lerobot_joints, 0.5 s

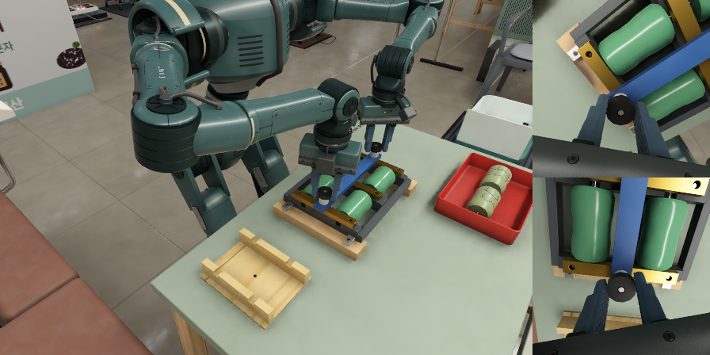R joints 89 39 -97 117 -94 83 -33, 385 -121 103, 0 0 -100, 93 36 0, 30. L joints 88 35 -96 116 -95 84 33, 384 101 103, 0 0 -100, -74 -68 0, 31. Torso joints 400. Base. Camera 672 -632 600, -52 59 -62, 75 66 -1
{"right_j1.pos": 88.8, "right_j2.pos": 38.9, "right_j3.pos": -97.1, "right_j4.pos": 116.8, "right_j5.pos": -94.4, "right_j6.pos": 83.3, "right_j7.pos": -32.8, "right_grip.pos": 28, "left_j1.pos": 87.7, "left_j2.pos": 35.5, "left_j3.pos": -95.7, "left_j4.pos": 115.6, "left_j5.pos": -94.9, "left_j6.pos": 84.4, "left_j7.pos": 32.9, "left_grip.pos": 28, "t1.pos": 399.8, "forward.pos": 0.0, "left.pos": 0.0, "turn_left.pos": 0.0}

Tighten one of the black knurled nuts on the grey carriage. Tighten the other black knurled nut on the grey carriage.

{"right_j1.pos": 87.6, "right_j2.pos": 39.0, "right_j3.pos": -95.7, "right_j4.pos": 116.4, "right_j5.pos": -94.7, "right_j6.pos": 84.6, "right_j7.pos": 29.7, "right_grip.pos": 22, "left_j1.pos": 89.2, "left_j2.pos": 35.8, "left_j3.pos": -97.5, "left_j4.pos": 115.9, "left_j5.pos": -94.1, "left_j6.pos": 82.9, "left_j7.pos": -30.0, "left_grip.pos": 22, "t1.pos": 400.0, "forward.pos": -0.2, "left.pos": 0.0, "turn_left.pos": 0.0}
